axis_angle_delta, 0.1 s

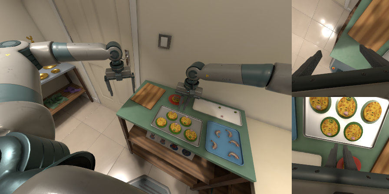R 606 -5 58, -2 0 -100, 2 100 0, 18. L 518 368 122, 0 0 -100, 57 -82 0, 128. Base. Camera 130 35 578, 64 28 -71, 41 -91 0

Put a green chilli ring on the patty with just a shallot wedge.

right position: 2.9 -4.9 0.0; rotation: -0.01 0.06 1.00 29.8
base: 0.0 0.0 0.0
